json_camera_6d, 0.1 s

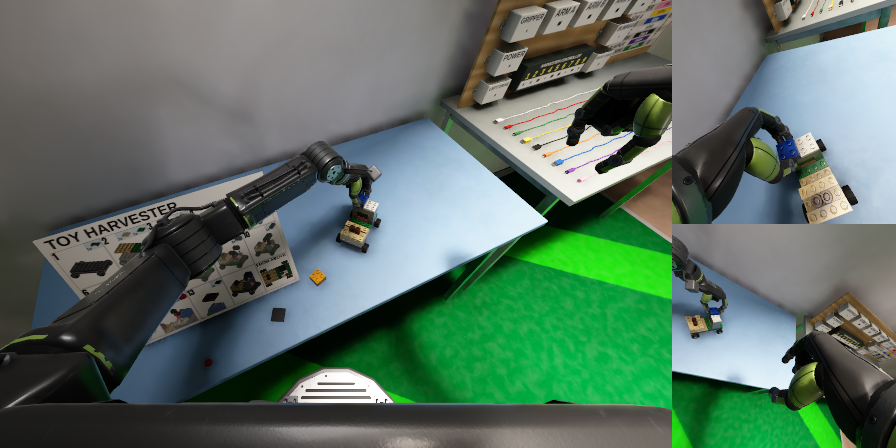R 358 -104 377, 0 59 80, -17 -79 59, 27, tips 15 17 124, 15 76 125, 6 43 74, -10 41 66, -21 39 60. L 68 -71 734, 18 65 74, -44 73 -53, 25, tips 16 -25 124, 25 -65 125, 8 -65 124, -10 -43 56, -22 -41 51. Base. Head 0 54. Camera 1418, 0 -59 -81
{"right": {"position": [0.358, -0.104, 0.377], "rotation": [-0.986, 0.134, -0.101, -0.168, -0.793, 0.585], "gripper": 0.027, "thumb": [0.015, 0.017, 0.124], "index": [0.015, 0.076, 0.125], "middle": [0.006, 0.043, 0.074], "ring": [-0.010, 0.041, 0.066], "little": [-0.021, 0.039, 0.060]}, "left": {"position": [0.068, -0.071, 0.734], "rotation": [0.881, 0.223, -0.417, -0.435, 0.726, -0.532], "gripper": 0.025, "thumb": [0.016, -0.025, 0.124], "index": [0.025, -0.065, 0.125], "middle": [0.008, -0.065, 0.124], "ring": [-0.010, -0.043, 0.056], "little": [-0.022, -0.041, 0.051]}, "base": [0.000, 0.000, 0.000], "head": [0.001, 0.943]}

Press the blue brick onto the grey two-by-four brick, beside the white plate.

{"right": {"position": [0.358, -0.105, 0.378], "rotation": [-0.986, 0.135, -0.100, -0.168, -0.793, 0.585], "gripper": 0.027, "thumb": [0.015, 0.017, 0.124], "index": [0.015, 0.076, 0.125], "middle": [0.006, 0.043, 0.073], "ring": [-0.010, 0.041, 0.065], "little": [-0.021, 0.039, 0.059]}, "left": {"position": [0.068, -0.063, 0.742], "rotation": [0.881, 0.225, -0.416, -0.438, 0.720, -0.539], "gripper": 0.010, "thumb": [0.020, -0.068, 0.103], "index": [0.021, -0.041, 0.115], "middle": [0.005, -0.045, 0.115], "ring": [-0.010, -0.043, 0.056], "little": [-0.021, -0.041, 0.051]}, "base": [0.000, 0.000, 0.000], "head": [0.001, 0.943]}
